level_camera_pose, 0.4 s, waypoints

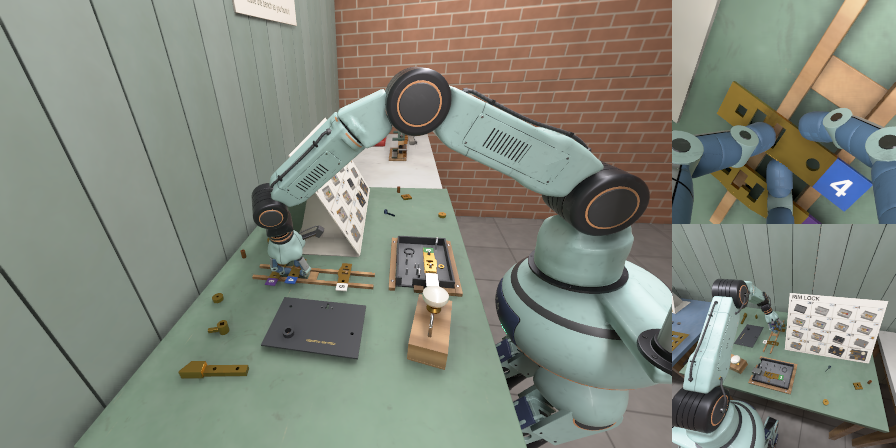R -140 506 661, 6 93 35, -18 35 -92, 22, tips 0 -15 144, 21 8 146, -19 7 145. Base. Camera 524, -3 49 87, 100 6 0
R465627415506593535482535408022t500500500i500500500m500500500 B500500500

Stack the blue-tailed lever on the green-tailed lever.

R466617415506594534480535408008i490498497m510498496
